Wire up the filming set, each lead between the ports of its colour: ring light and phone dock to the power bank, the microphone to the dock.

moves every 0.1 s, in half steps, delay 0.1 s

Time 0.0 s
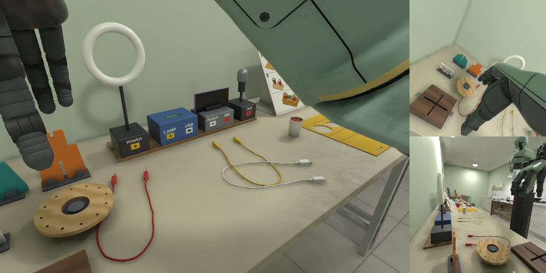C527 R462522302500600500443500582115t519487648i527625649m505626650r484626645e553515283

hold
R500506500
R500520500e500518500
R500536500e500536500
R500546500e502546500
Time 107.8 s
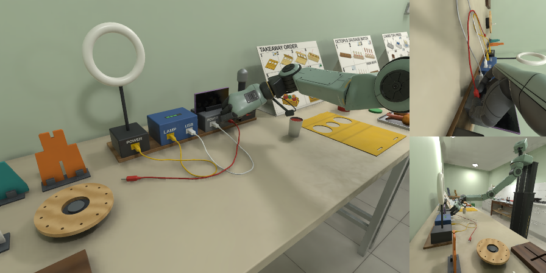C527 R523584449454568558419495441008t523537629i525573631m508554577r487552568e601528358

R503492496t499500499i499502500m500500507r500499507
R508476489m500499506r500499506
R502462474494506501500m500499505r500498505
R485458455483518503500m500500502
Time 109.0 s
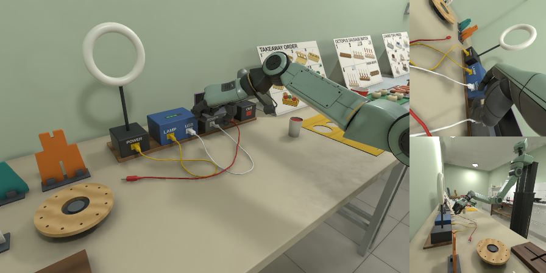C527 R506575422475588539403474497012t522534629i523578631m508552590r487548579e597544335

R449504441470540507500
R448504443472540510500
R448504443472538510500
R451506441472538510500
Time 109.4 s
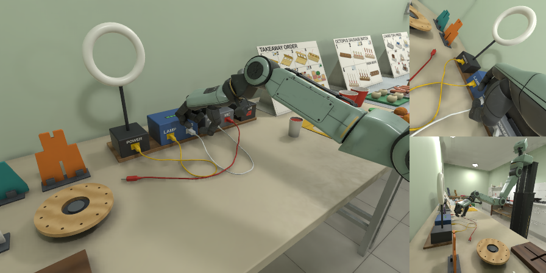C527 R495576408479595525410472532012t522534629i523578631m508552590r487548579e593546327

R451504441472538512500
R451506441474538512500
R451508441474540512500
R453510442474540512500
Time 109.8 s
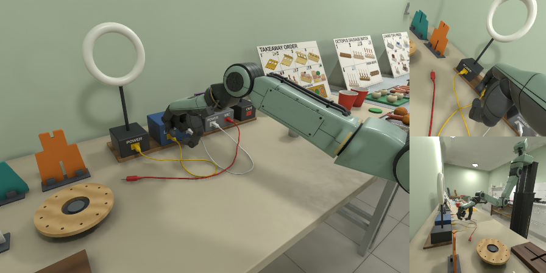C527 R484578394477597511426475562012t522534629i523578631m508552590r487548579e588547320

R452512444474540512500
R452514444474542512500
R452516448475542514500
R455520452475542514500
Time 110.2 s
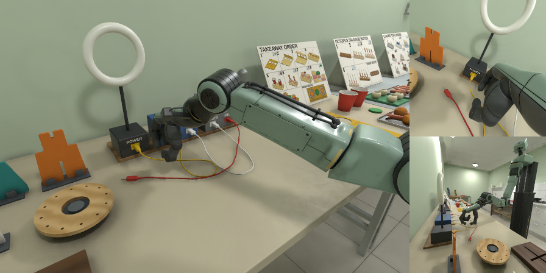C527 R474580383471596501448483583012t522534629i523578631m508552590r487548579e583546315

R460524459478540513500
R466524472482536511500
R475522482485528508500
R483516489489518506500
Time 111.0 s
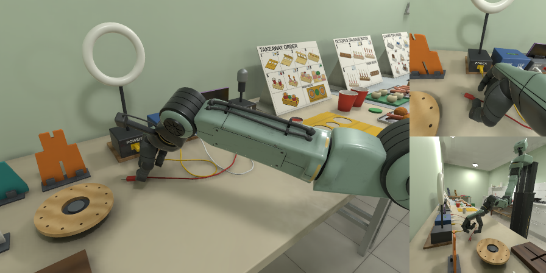C527 R462587372458591494486500599012t522534629i523578631m508552590r487548579e573542311

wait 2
R486510502t500501500i500499500
R471520503t500503499i500496499m500500497r500501498
R473526504500500502500t500501500i500499500m499500500r500501500
R484528501t500502499i500498499m500500499
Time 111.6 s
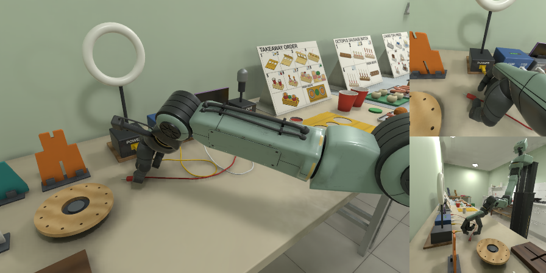C527 R459589373459591494486500599011t522535628i523577631m508553589r487548579e570539312

R494522499t500500501i500501500m500500502r500500501
R498514500t500499500i500499500m500500501
R500510500t500500501i500500501
hold
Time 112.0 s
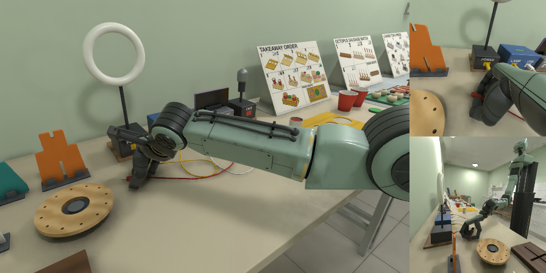C527 R457594373458590494486500599009t522536629i523577630m508552589r487549579e568538313

hold
Rt500501500i500498500
Rt500504500i501494500
hold
Ri501494500
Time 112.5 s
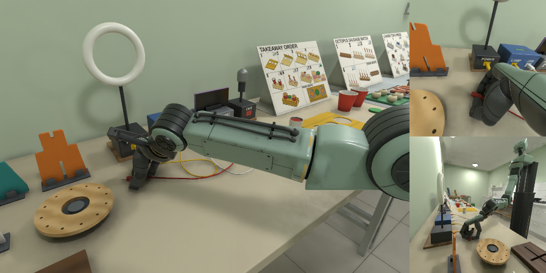C527 R457595373458590494486500599007t523538629i524575631m508552589r487549579e568538313

Ri500494499
Ri500494499
Ri500498499
Rt500505498i501494497m500500498r500500498
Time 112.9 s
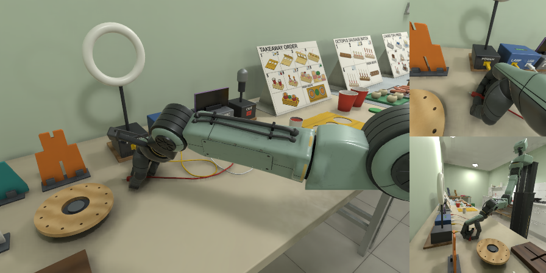C527 R457595373458590494486500599001t523540629i524568631m508552589r487549579e568538313

Rt501510496i502490495m500500496r500500496
Rt501511495i502489494
Rt500507497i501492496m500500496r500500497
Ri501493497m500500496r500500497
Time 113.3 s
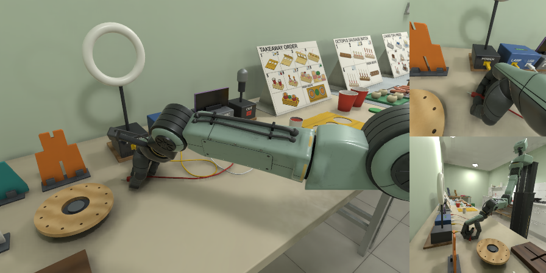C527 R457595373458590494486500599000t523541628i525567631m508552586r487549576e568538313

Rt500505498i501494497m500500496r500500497
Rt500506498i501493497m500500496r500501497
Rt501508497i502492496m500500496r500501497
R500498498t501509496i502490495m500500496r500501497
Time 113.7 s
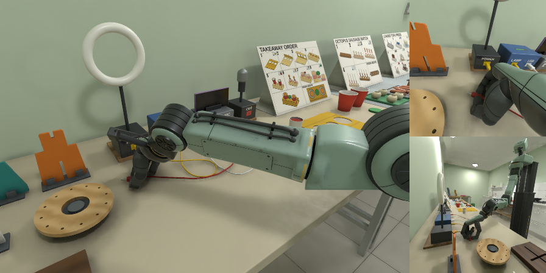C527 R457595373458590494486500599000t523541628i525567631m508552581r487549572e568538313

R500474490t501510495i502489494m500501497r500501497
R503446484t501507497i501492496m500501498r500501497
R525426494500508500500t500506498i501494497m500501498r500501498
R554418507502516500500t501508497i502492496
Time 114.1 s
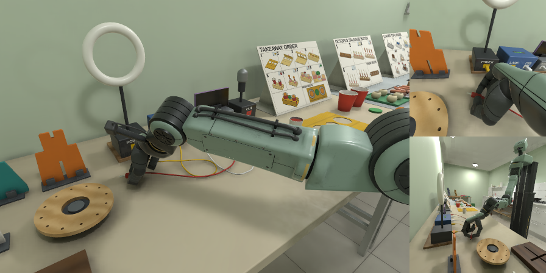C527 R457589371458590494486500599000t522541628i525567631m508553577r487551568e569539312

R581430527502522500500i502491495
R600452544500528498500t502510496i502490494
R611468554500530498500t502511495i502489493
R614474557500532498500
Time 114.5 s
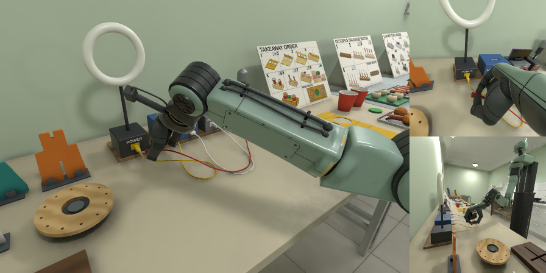C527 R474575376457590502502499600000t522541628i525567631m508554575r487551567e578545310

R616480559500532498500
R615482563500532498500
R613488569500534498500
R608494574501534496500
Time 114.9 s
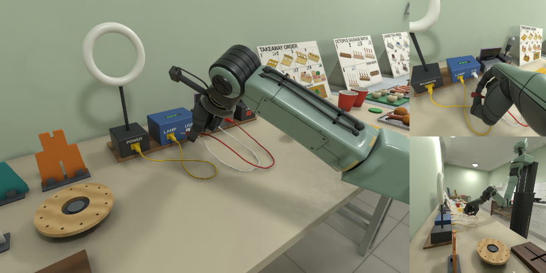C527 R498570390459590512525499597000t523541628i526567631m508554575r487551567e588549311

R599502581501534496500
R591508590500536498500
R583516598500538498500
R576522605501538496500
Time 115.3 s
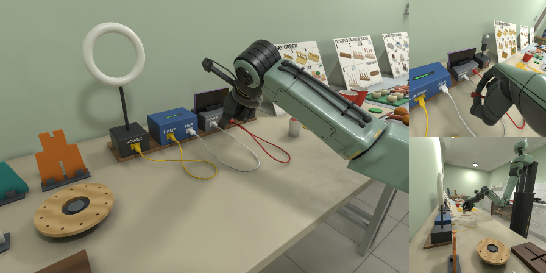C527 R520570408464591522549498587000t523541628i526567631m508554575r487551567e592550316

R572526607501536496500
R570530604500534498500
R571532600502534498500
R572534597504534499500
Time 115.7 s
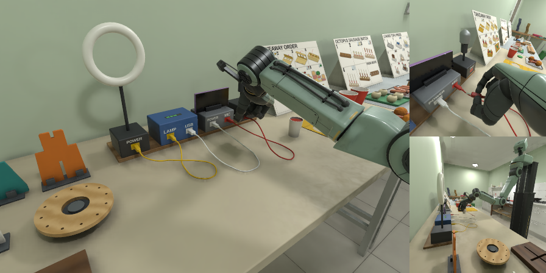C527 R536576431472591530570498571000t523541628i526567631m508554575r487551567e590544328

R566534583504528501500
R556532568504522501500
R541526547502516500500
R529518531502512500500
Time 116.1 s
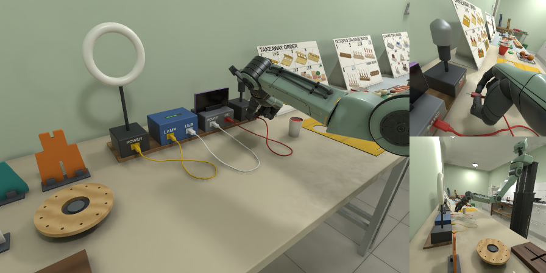C527 R550584450479591536584497555000t523541628i526567631m508554575r487551567e589538339

R516508517
R505504505t502509496i500490494
Rt502506498i500493496
Rt502504498i500495497
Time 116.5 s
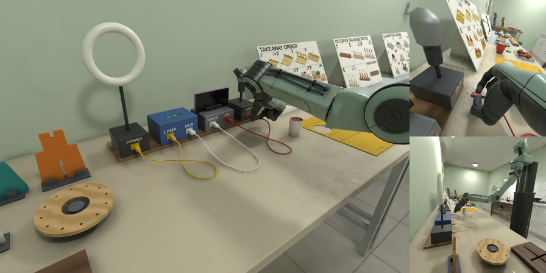C527 R554586454481591538586497550000t523541628i526567631m508554575r487551567e589535343

hold
Rt501505498
hold
hold
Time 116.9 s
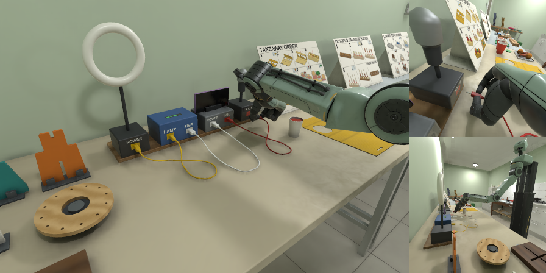C527 R554586454481591538586497550001t524541628i525567631m508554575r487551567e589535343

R495498507500498498500
R487496516501494496500
R487496518500494498500
R490500515500496498500
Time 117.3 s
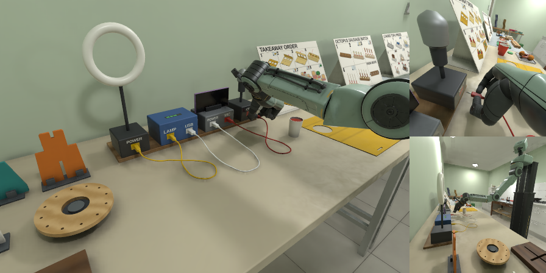C527 R553586456482591538585495553001t524541628i525567631m508554575r487551567e588534344

R492500513
R492498511
R494498509
R495498507
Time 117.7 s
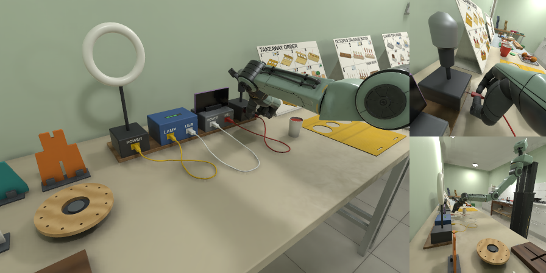C527 R551586459482591538584495554001t524541628i525567631m508554575r487551567e586531347

R497500506
Ri501494497
Rt501507498i501493497
Rt501508497i501492496
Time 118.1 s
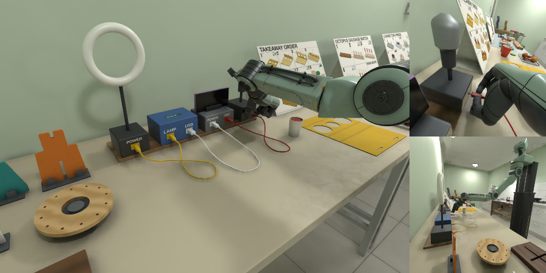C527 R551586460482591538584495553001t523541628i525567631m508554575r487551567e585529348

Rt501510495i502490494m500500501
R495500505t502515493i503485491
R492502509500502500500t502516492i503484490
R488500512500504500500t502517492i503483490
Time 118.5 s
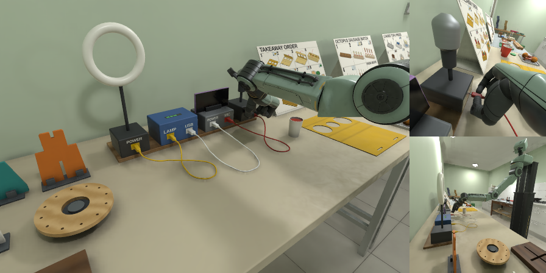C527 R550586460482591538584495553000t523541628i525567631m508554576r487551567e585529348

R486500512
R486500514500502500500i502483489
R485500516
R485500516500502500500
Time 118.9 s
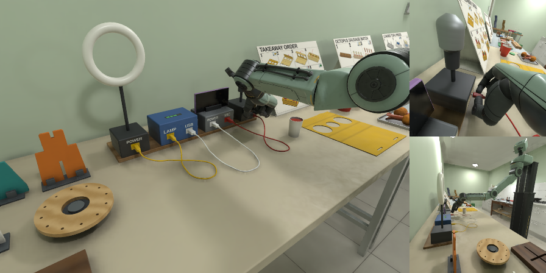C527 R549586462483591538586495551000t520542628i525567631m508554576r487551567e583525351

R488500514
hold
Rt507516492
R495498505
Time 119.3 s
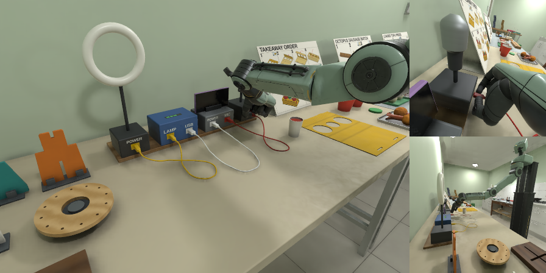C527 R548586463484591538587495550000t519542628i524567631m508554576r487551567e581522353

R498498500t505516492
R501500496
R503498494
Rt503515493i503484490m500500499
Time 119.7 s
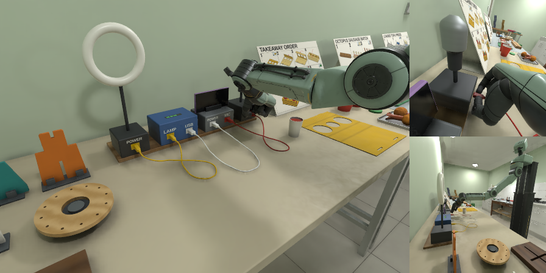C527 R548586463483591539586495550000t521542628i524567631m508554576r487551567e582524352

Ri504483490
R501500496t502516492i503483489
hold
hold
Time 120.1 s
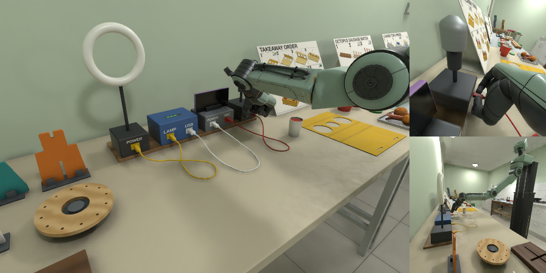C527 R548586462483591538586495550000t521542628i524567632m508554575r487551567e582524352

R500498500t502513494i503487492
R497498504t501504498i501495498
Rt500499500i499500500
Ri499501500
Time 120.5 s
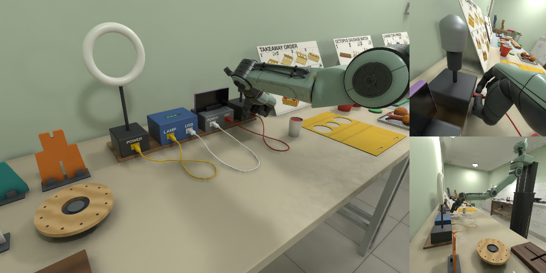C527 R548586463483591538586495550000t521542628i526567632m508554575r487551567e582523352

Rt500499500i499501500
Rt501499500i500501499
Rt500497500i499503499
Rt501493501i499508499m500499504r500499503
